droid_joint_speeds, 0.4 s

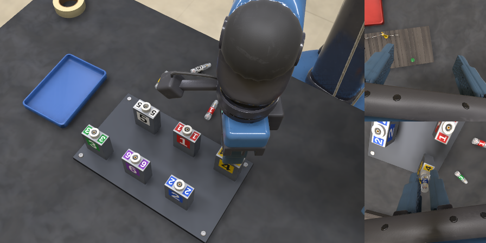R joints -28 38 66 0 -104 -106, 585 49 86, 0 0 -100, -72 -70 0, 18. L joints 11 8 117 7 -95 164, 556 282 139, 51 -3 -86, -12 -99 -4, 94. Torso joints 665. Camera 823 169 595, -37 -34 -86, -69 73 1

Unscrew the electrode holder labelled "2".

[0.00, 0.00, 0.00, -0.01, 0.00, 2.09, 0.81, 0.00, 0.00, 0.00, 0.00, 0.00, 0.00, 0.00, 0.000]
